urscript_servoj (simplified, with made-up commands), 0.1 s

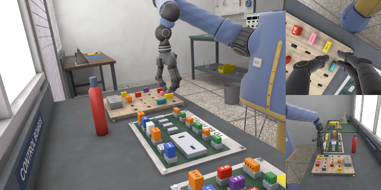R joints 131 39 -115 129 -71 26 59, 578 -158 1023, -1 2 -100, -48 88 2, 22, tips 0 -23 177, 15 22 178, -15 22 178. Torso joints 578. Base. Camera 932 838 1330, -21 -93 -30, -96 25 -11
servoj([2.2948, 0.6758, -2.0019, 2.2543, -1.2395, 0.4600, 1.0348])
rq_move(217)
set_thumb([0.000, -0.023, 0.177])
set_index([0.015, 0.022, 0.178])
set_middle([-0.015, 0.022, 0.178])
set_torso([0.578])
set_base([0.000, 0.000, 0.0000])

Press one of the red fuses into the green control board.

servoj([2.3707, 0.7525, -2.0969, 2.2734, -1.2499, 0.4583, 1.0865])
rq_move(218)
set_middle([-0.015, 0.021, 0.178])
set_torso([0.576])
set_base([0.000, 0.000, -0.0001])
